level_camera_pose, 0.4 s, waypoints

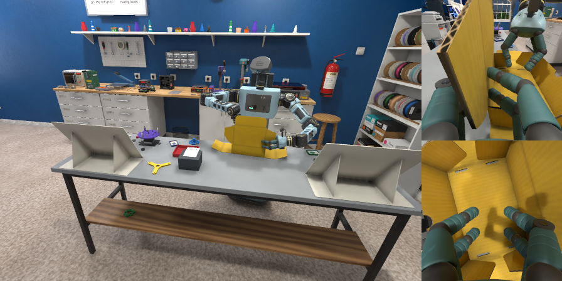R 239 565 1235, 37 90 -22, -49 -1 -87, 36, tips 19 -26 131, 19 25 132, -19 27 131, -19 -28 131. L 338 533 1136, -96 19 19, 20 -1 98, 0, tips 19 -1 128, 19 -14 129, -19 -13 129, -19 0 127. Base. Camera 637, 1 42 91, 100 -2 0
R560641559537590478451499413036t500500500i500500500m500500500r500500500 L585633534404519519520499598000t500500500i500500500m500500500r500500500 B500500500

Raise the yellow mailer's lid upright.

R554630561527596490501489401037i500502500 L585634534404519520520499598000t500486491i500528484m500526485r500477483
